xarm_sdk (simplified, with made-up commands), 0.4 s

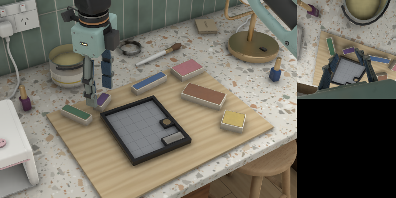R 600 294 65, -1 0 -100, 77 -64 -1, 66. Camera -165 407 682, 73 -22 -64, -28 -96 2
arm.set_servo_cartesian([600.3, 294.1, 65.4, -179.6, 0.6, 50.6])
arm.set_gripper_position(406)

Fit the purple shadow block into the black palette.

arm.set_servo_cartesian([609.6, 289.4, 50.9, -180.1, 0.5, 50.6])
